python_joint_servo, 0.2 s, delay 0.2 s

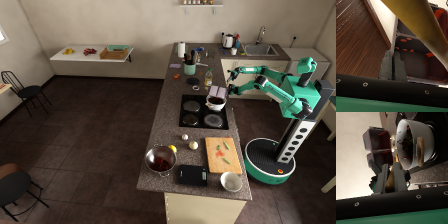R joints 60 63 -53 105 -62 34 44, 660 -230 229, 51 82 -25, -3 -28 -96, 8. L joints 115 -17 -141 83 36 -111 -159, 705 -24 259, 80 46 38, 11 50 -86, 2. Torso joints 634. Base. Camera 834 1632 1305, 21 -73 -65, -97 -25 -3
right.servo_j([1.054, 1.100, -0.932, 1.836, -1.082, 0.595, 0.771])
right.gripper.move(0.008)
left.servo_j([2.014, -0.300, -2.460, 1.453, 0.628, -1.936, -2.772])
left.gripper.move(0.002)
torso.move(0.634)
base.move(0.000, 0.000, 0.000)

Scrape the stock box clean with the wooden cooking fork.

right.servo_j([0.975, 1.062, -0.836, 1.729, -0.934, 0.629, 0.603])
right.gripper.move(0.000)
left.servo_j([2.013, -0.301, -2.461, 1.450, 0.627, -1.936, -2.773])
left.gripper.move(0.000)
